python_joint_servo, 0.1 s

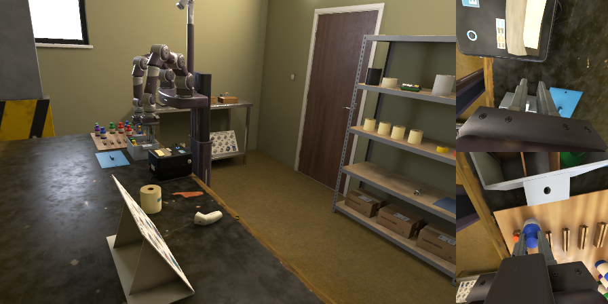R joints -23 25 72 81 2 1 -69, 301 -86 972, 0 0 -100, 100 0 0, 25. L joints 35 37 22 104 -1 16 -125, 358 396 1081, 0 0 -100, 100 -1 0, 22. Torso joints 955. Base. Camera 833 2115 1622, -48 -81 -33, -87 49 5
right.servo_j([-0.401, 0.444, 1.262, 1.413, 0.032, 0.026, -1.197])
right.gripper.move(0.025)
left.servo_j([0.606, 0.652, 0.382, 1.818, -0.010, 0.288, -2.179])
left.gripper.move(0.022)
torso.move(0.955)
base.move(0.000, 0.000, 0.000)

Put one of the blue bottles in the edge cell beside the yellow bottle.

right.servo_j([-0.402, 0.300, 1.354, 1.399, 0.004, 0.091, -1.167])
right.gripper.move(0.000)
left.servo_j([0.607, 0.659, 0.363, 1.835, -0.010, 0.284, -2.181])
